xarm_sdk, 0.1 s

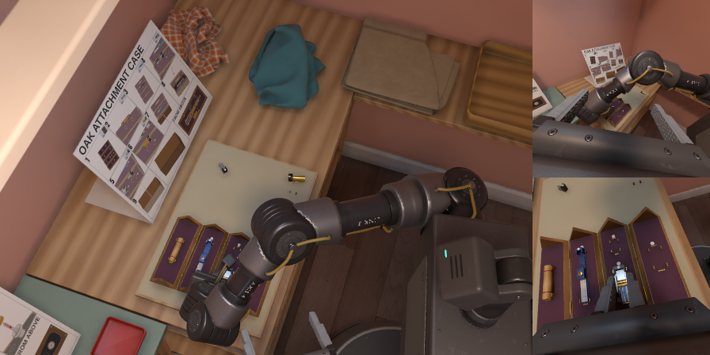R 533 -113 37, -10 -58 -81, -98 18 -1, 19. L 384 91 409, 42 -83 -36, -90 -42 -8, 110. Camera 381 379 1461, 6 -48 -88, -99 -15 2
right.set_servo_cartesian([533.1, -112.5, 36.6, -179.3, -36.1, -100.8])
right.set_gripper_position(146)
left.set_servo_cartesian([384.4, 90.9, 409.3, -167.3, -68.1, -76.9])
left.set_gripper_position(850)

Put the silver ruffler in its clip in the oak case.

right.set_servo_cartesian([533.3, -113.9, 39.5, -179.8, -35.5, -100.3])
right.set_gripper_position(0)
left.set_servo_cartesian([386.8, 90.1, 409.0, -167.5, -68.0, -76.6])
